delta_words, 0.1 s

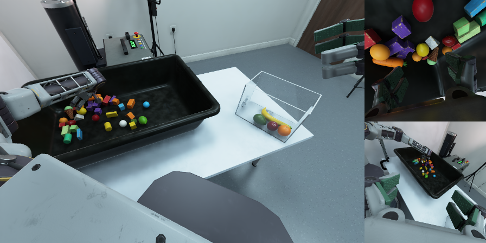R 284 155 325, -78 52 34, 42 4 91, 112. L -560 583 666, -68 72 16, -23 0 -97, 96. Camera 705, 0 75 66, 100 0 0

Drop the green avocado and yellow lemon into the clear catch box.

R right 0 tipaway 0 L left 6 down 3 away 2 ccw 1 close 10
